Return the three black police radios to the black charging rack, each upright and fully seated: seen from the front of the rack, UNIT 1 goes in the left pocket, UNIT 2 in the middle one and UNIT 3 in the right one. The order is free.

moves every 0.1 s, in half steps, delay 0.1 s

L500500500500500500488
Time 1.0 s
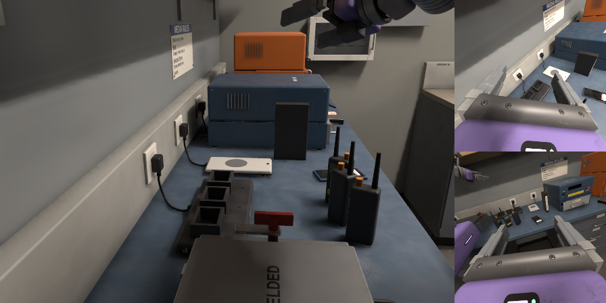C519 R700543468404507528529505596094e767472421 L535506434438529573577541549094e616430381

L496514502494506501500
L493538505484514498500
L486558508472524497500
L480568509462532497500
L477570508455538498500
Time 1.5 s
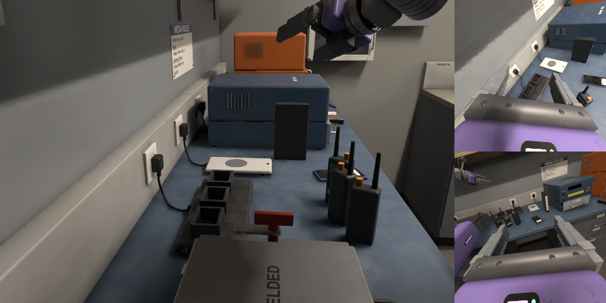C519 R700543468404507528529505596094e767472421 L533516435449541575583546531082e609431383

L481570506453540497500
L482570504453540497500
L483572505453540497500
L484580509458534499500
L489590514465528500500
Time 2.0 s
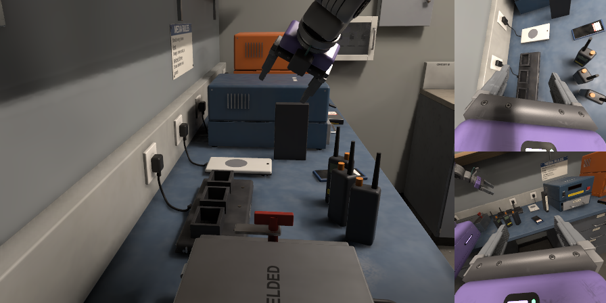C519 R700543468404507528529505596094e767472421 L527535437477573564586546478082e593437387

L498596516478518499500
L507596521491508500500
L513592520
L515586515498500501500e450546506
L509572507
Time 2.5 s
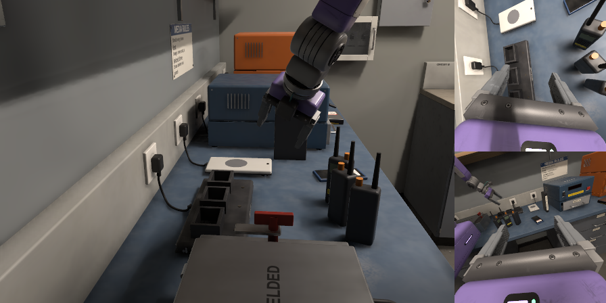C519 R699543468404507528529505596094e767472421 L528561442484582555583542463082e577449393

L503554503
L501532502
L500512500
hold
hold
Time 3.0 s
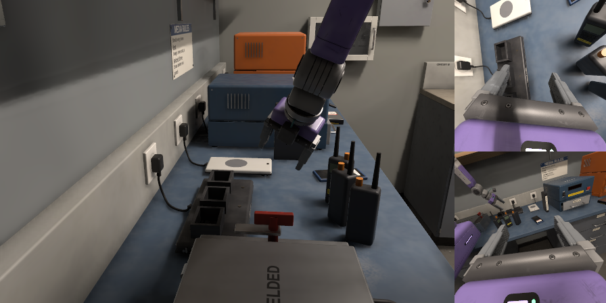C519 R699543468404507528529505596094e767472421 L529571443484582555583542462082e570457394

hold
L503500501
L519498514492500501500
L538498527485502505500
L544496531479502507500
L540494526476500506500
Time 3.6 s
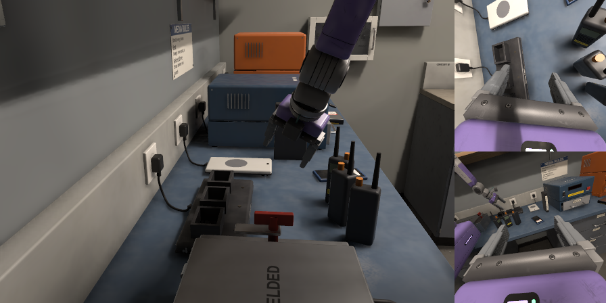C519 R699543468404507528529505596094e767472421 L533571446483585551582541460082e572455395

L536494523478500505500
L536496522479502507500e531484541
L538498523477502508500e541484559
L539498524476502506500e543488560
L535498524476500506500e534494548
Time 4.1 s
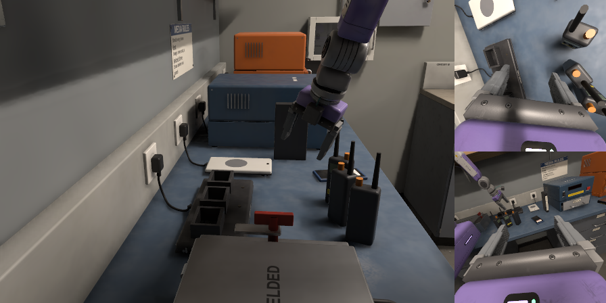C519 R699543468404507528529505596094e767472421 L544570452478592532579536450082e580450405

L534500522475502507500e522500536
L536500522474502509500e516504532
L551506532464502512500
L570510546448504516500
L581518550440504517500
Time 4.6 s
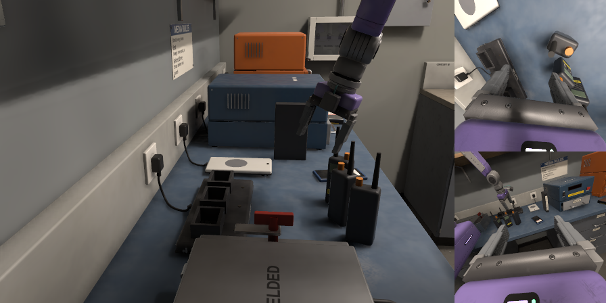C519 R699543468404507528529505596094e767471421 L554570459471595507576528441082e587451417

L584522546442504517500
L579530542448504516500
L571534537454502516500
L557534530465502511500
L541528519477502508500
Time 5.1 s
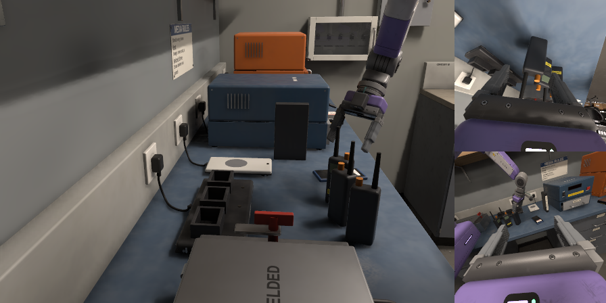C519 R699543468404507528529505596094e767471421 L575577471456582462571505430082e599471446

L521518508488500503500
hold
hold
hold
L485516485500502500500
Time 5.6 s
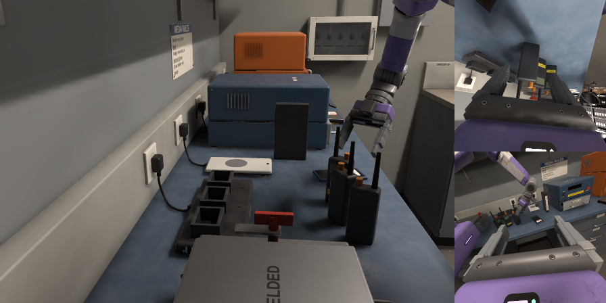C519 R700543468404507528529505596094e767472421 L581581474454576454570500429082e604480452

L469532470
L459538461501502502500
L456538460501502502500
L462532462500502500500
L466524467500502500500
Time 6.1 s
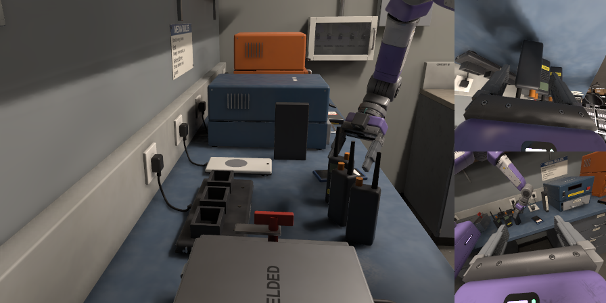C519 R699543468404507528529505596094e767472421 L573589466452575455569500428082e599482451

L474516476
L481510482
L492506491
hold
L500500500
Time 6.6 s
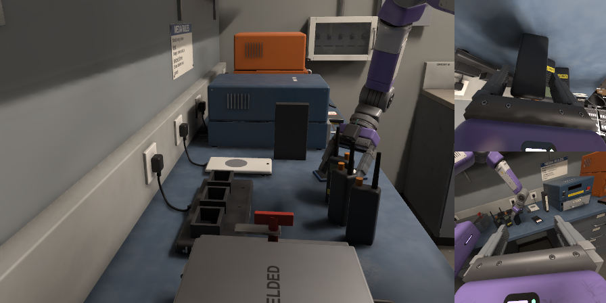C519 R699543468404507528529505596094e767472421 L567593460452575455569500427082e596483450

hold
L500498500500500500462
hold
L500500500
hold
hold
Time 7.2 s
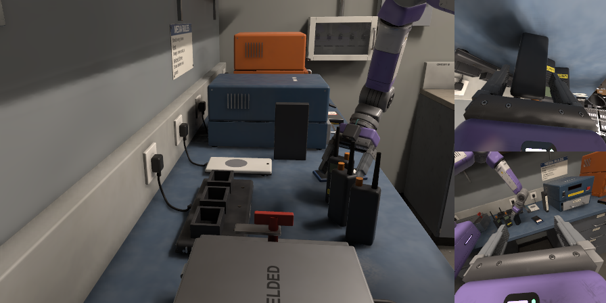C519 R700543468404507528529505596094e767472421 L567593460452575455569500427077e596483450

hold
L498498501
L490488502500502500500
L476474504500504500500
L447466508500512500500
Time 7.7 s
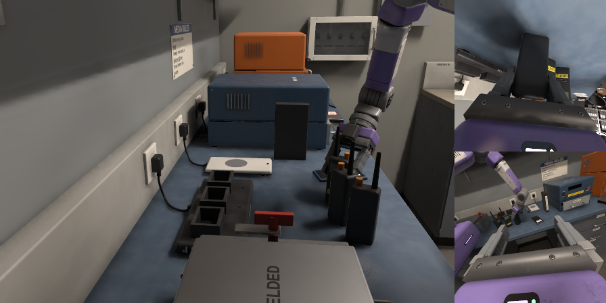C519 R699543468404507528529505596094e767472421 L566592460452575455568500427060e596482450

L422466512500520500500
L410470518500528500500
L408472518500532500500
L410474518501534502500
L413474516501534502500
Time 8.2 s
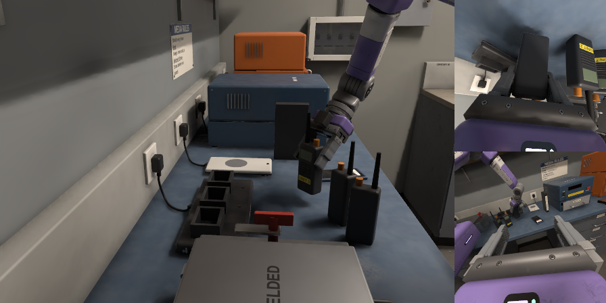C519 R699543468404507528529505596094e767472421 L546584464444576466552500415060e589477444

L419474516500534500500
L419472516500534500500
L419472514500534500500
L418472516500534500500
L417474519500534500500
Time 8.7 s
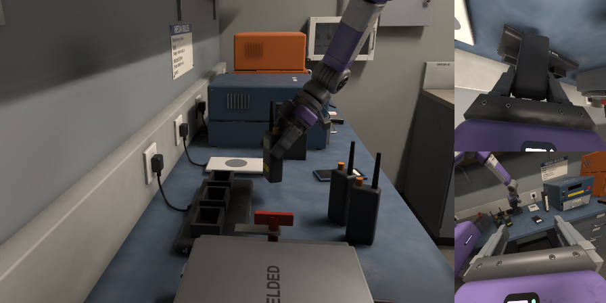C519 R699543468404507528529505596094e767472421 L523577468436576486522500402060e583473437

L413478521501532502500
L414484518501530502500
L420492517500526500500
L439502516500518500500
L459508511500512500500
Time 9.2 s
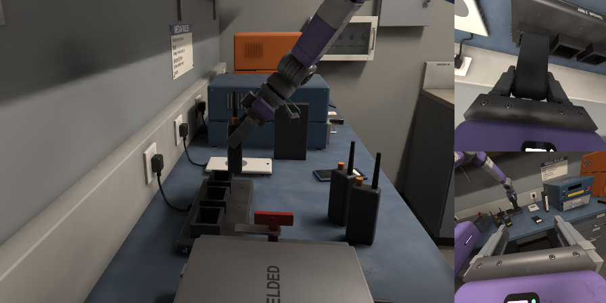C519 R699543468404507528529505596094e767472421 L500573473435575504493500400060e574476430

L481506506
hold
hold
hold
hold
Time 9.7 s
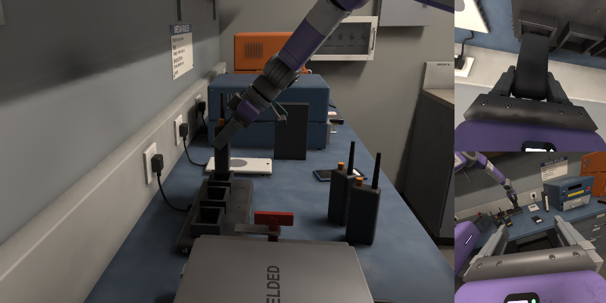C519 R699543468404507528529505596094e767472421 L494574474435575508488500401060e571480429

hold
L499506503
L495514504500502500500
L495520502
L498522501
L502526499
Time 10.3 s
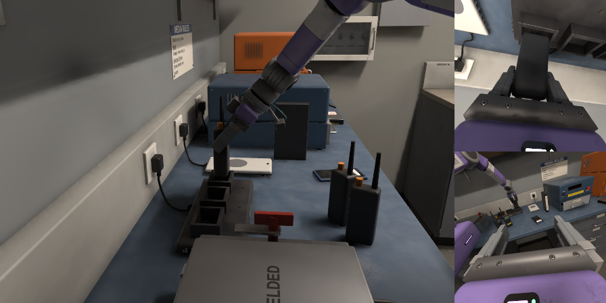C519 R699543468404507528529505596094e767472421 L493577475435576508487500401060e571483430

L500526500
L500526500
L500522500
L502516499
L502508499
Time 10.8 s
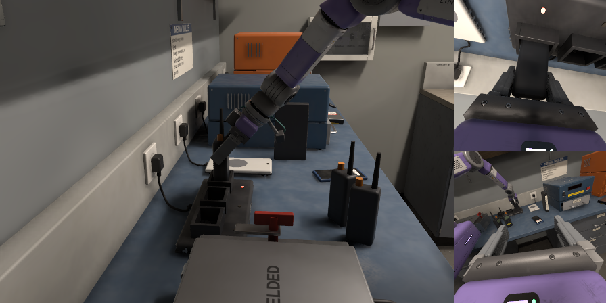C519 R699543468404507528529505596094e767472421 L493584475435576508487500401060e570488432

hold
L500500500
hold
hold
L500502500500500500522
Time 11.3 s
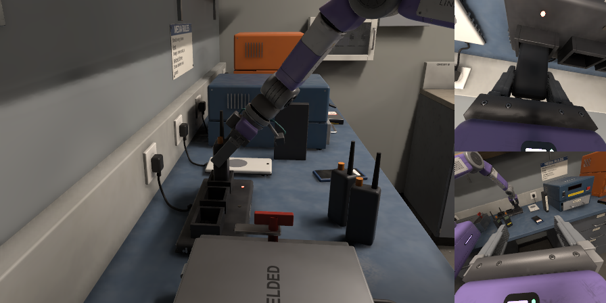C519 R700543468404507528529505596094e767472421 L493585475435575508487500401060e570489432

hold
hold
hold
hold
hold
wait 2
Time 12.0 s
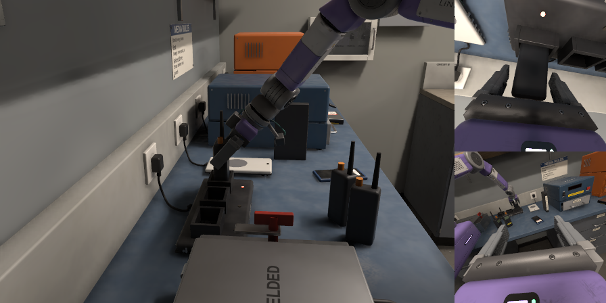C519 R700543468404507528529505596094e767472421 L493586475435575509487500401082e570489432

L523492497500500500495e518478512
L549484492
L573480488500492500500
L588484481500482500500
L596488480500470500500
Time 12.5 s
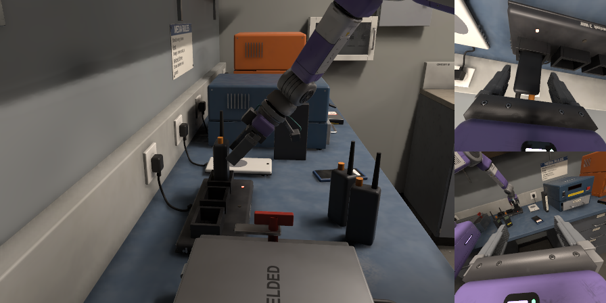C519 R700543468404507528529505596094e767472421 L505583473435576506491500400077e576482435

L598490479500458500500
L602490479499448498500
L602488479499444498500
L603484481499442498500
L605484480499442498500
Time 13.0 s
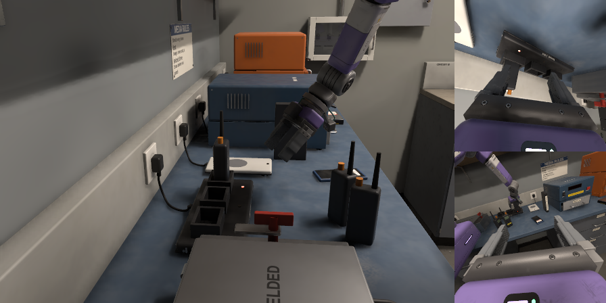C519 R700543468404507528529505596094e767472421 L532579467438576479533501406077e586474440

L605488476501446497500
L605492470499452498500
L602500464499466498500
L597508462499480498500
L587512460
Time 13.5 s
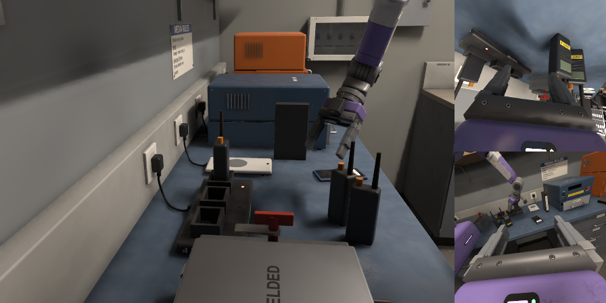C519 R699543468404507528529505596094e767472421 L559577460452576457568501426077e593471443

L577516462
L559514470
L541512478
L523508488
hold
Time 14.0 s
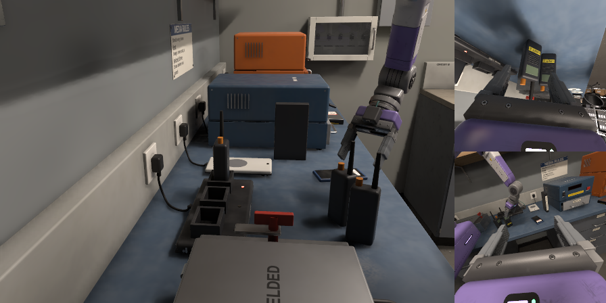C519 R700543468404507528529505596094e767472421 L576580451453576456569501428077e599468444

L500500500
hold
L497502497
L485518487
L472534475
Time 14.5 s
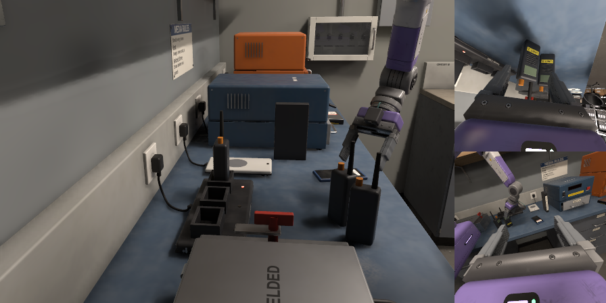C519 R700543468404507528529505596094e767472421 L576581451453576456569500428077e599468444

L461540467
L458538464500502500500
L463532466
L469524470
L475518478
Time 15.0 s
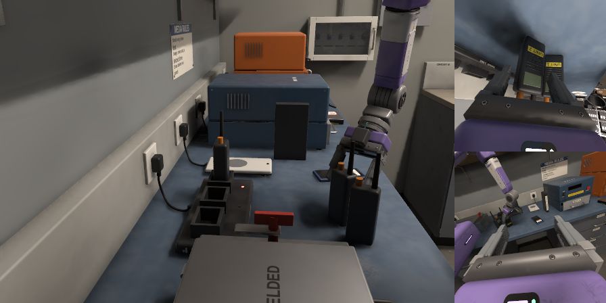C519 R699543468404507528529505596094e767472421 L566591442453576456569500427077e594474445

L482512484
L490504491
hold
hold
hold
L500500500499500498467
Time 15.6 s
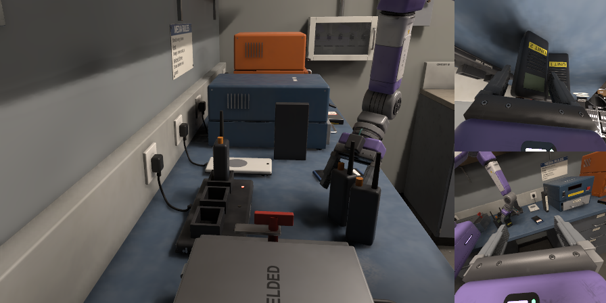C519 R700543468404507528529505596094e767472421 L562593439453576456569500427077e592476445

hold
hold
hold
hold
hold
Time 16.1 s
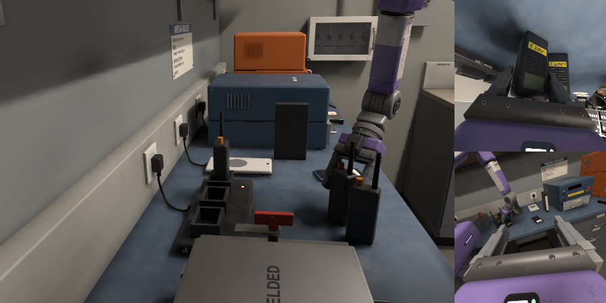C519 R700543468404507528529505596094e767472421 L562593439454577455569499427068e592476445

L495492502500502500500
L484480509
L461468515501504502500
L434464524501510502500
L412466523500516500500
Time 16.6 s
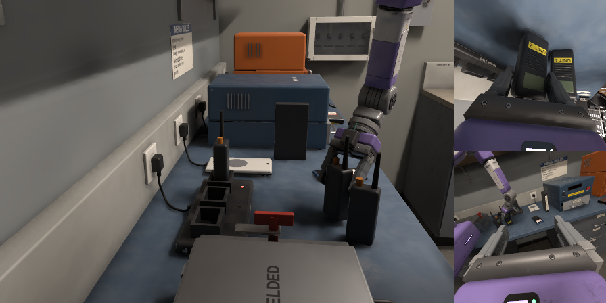C519 R699543468404507528529505596094e767472421 L558589441453577457567500426067e591473442

L400468520500520500500
L396470512500522500500
L398468505500524500500
L398468501501526502500
L396466497501526502500
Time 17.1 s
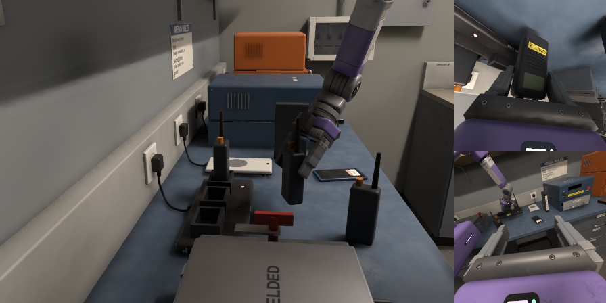C519 R699543468404507528529505596094e767472421 L535582445447577465554499416067e583470435

L398470496500524500500
L397472499500522500500
L399478505500522500500
L404486511500518500500
L421496513501514502500
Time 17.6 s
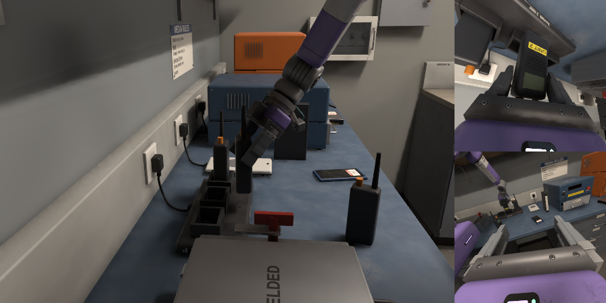C519 R699543468404507528529505596094e767472421 L503573445440577479532499405067e575470426

L443504514501510502500
L467506510500506500500
hold
hold
hold
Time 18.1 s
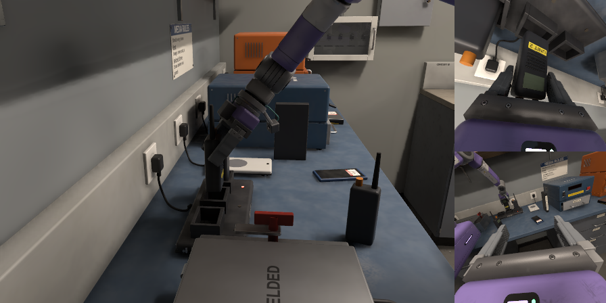C519 R699543468404507528529505596094e767472421 L489574447438577484524499403067e569477424

hold
L500498500
L500500500
L500508500
L500516500500502500500
L498518501
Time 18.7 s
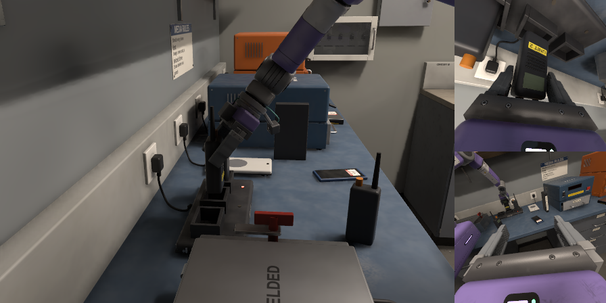C519 R699543468404507528529505596094e767472421 L490575447438577484524500403067e569477425

L500520500
L500524500
L500528500
L502526499
L502522499
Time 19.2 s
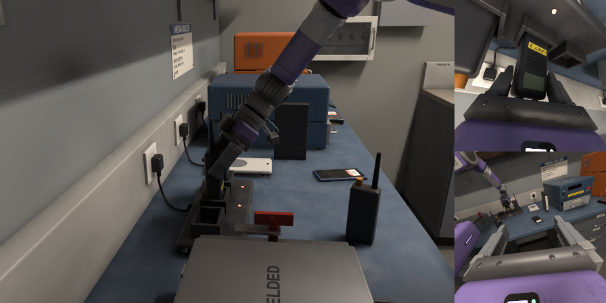C519 R699543468404507528529505596094e767472421 L489582447438577485523499403067e568482426

L501514502
L500508500
hold
L502500499
hold
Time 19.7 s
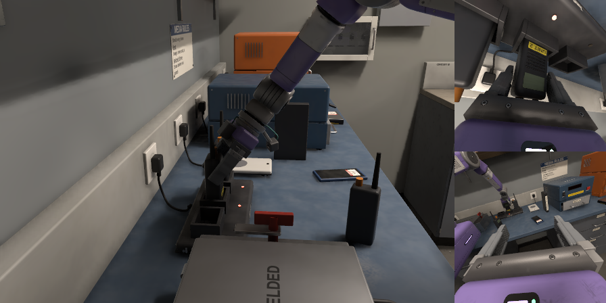C519 R699543468404507528529505596094e767472421 L489585448438577485523500403067e568485427

L502500499500500500500
hold
hold
L500502500500500500515
hold
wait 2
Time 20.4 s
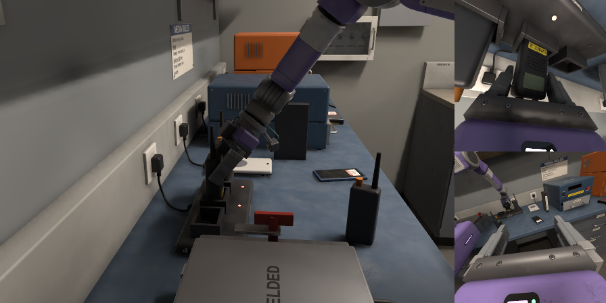C519 R700543468404507528529505596094e767472421 L489585447437576485524500403067e568485428

hold
hold
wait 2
L523490503
L548482505
L575478507500492500500e537456521
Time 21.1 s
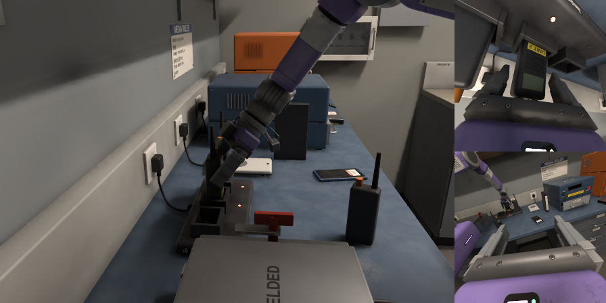C519 R699543468404507528529505596094e767472421 L491585448438577485523500403082e569484428

L592482501500480500500e543460525
L601486495500464500500
L604490489499450498500
L608492488499440498500
L610492487497438499500
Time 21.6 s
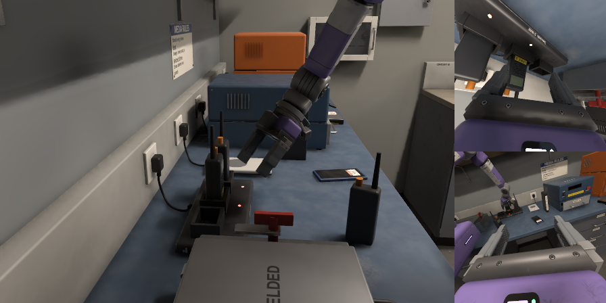C519 R700543468404507528529505596094e767472421 L516580447443577471546501411082e579474433

L612494486497440499500
L610494487499444498500
L608496488500458500500
L607496486500474500500
L607498484499488498500
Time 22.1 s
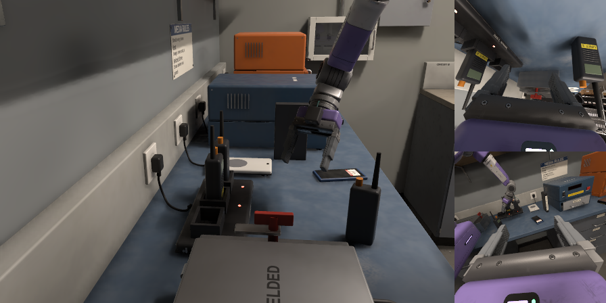C519 R699543468404507528529505596094e767472421 L545578444464577447583500444082e585471437

L602500484
L594504481
L585506480e534486513
L566506482
L546504486
